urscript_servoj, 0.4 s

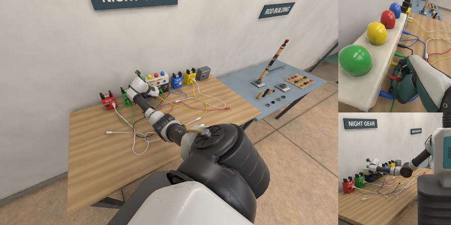R joints 39 18 55 -22 -84 117, 566 -513 37, 41 -9 -91, -45 -89 -12, 1, tips 17 34 106, 21 55 109, 6 45 63, -10 43 56, -22 42 51. Torso joints 378. Base. Head -51 49. Camera 49 -64 627, 40 -52 -76, -78 -62 1
servoj([0.6839, 0.3150, 0.9602, -0.3856, -1.4606, 2.0358])
rq_move(253)
set_thumb([0.017, 0.034, 0.106])
set_index([0.021, 0.055, 0.109])
set_middle([0.006, 0.045, 0.063])
set_ring([-0.010, 0.043, 0.056])
set_little([-0.022, 0.042, 0.051])
set_torso([0.378])
set_base([0.000, 0.000, 0.0000])
set_head([-0.8975, 0.8487])

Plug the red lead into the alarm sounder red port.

servoj([0.6942, 0.3066, 0.9376, -0.4024, -1.4546, 2.0746])
rq_move(255)
set_thumb([0.020, 0.053, 0.095])
set_index([0.022, 0.038, 0.096])
set_little([-0.021, 0.042, 0.051])
set_base([0.000, 0.000, 0.0001])
